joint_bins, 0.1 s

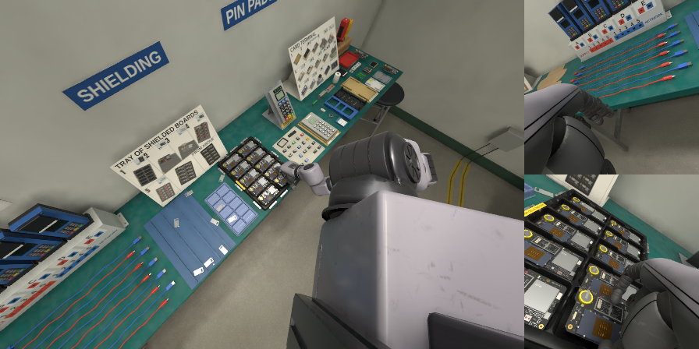R joints -52 27 98 -33 -26 92, 155 -447 24, 3 6 -100, 79 -61 -2, 26, tips 15 19 109, 24 76 110, 5 44 64, -12 42 57, -28 40 52. L joints -43 43 134 9 -52 37, 299 360 194, 0 0 -100, -100 0 0, 96, tips 15 12 123, 26 -105 124, 5 -106 125, -16 -106 122, -40 -102 103. Torso joints 614. Base. Head -76 66. Camera 174 -58 900, 10 -40 -91, -97 -24 0

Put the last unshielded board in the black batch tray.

130 126 122 123 132 132 29 128 128 128 128 128 128 128 128 128 128 128 128 128 128 128 128 128 128 128 128 128 255 128 128 128 128 128 128 128 128 128 128 128 128 128 128 128 128 128 128 128 128 128
